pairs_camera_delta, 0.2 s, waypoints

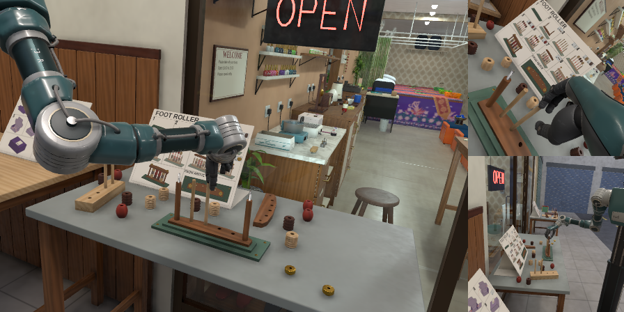R -60 70 950, -11 86 50, -9 -51 86, 21, tips 15 29 124, 23 65 125, 6 65 125, -10 40 66, -21 39 59. Base. Camera 504, 9 -96 -28

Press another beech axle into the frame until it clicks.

position x=+0 y=+0 z=-2 rotation rx=-1.4 ry=+0.0 rz=-0.2 grip=+8 thumb thumb_x=+0 thumb_y=-7 thumb_z=+0 index index_x=+0 index_y=+6 index_z=+0 middle middle_x=+0 middle_y=+7 middle_z=+0 ring ring_x=+0 ring_y=+0 ring_z=+0 little little_x=-1 little_y=+0 little_z=+0 | base forward=+0 left=+0 turn_left=+0.0
